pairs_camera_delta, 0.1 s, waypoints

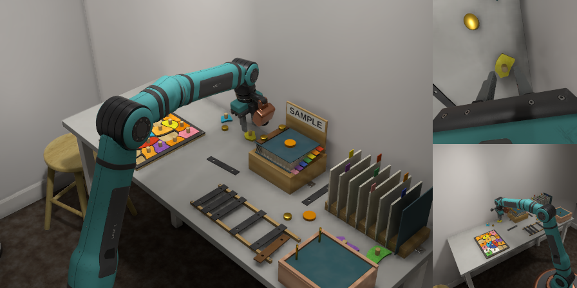R 117 -65 2079, 13 76 64, 77 -49 42, 36. Base. Camera 1212, -4 -81 -58

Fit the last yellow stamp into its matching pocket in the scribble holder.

position x=-1 y=+13 z=+11 rotation rx=-0.4 ry=-0.7 rz=-0.4 | base forward=+0 left=+0 turn_left=+0.0
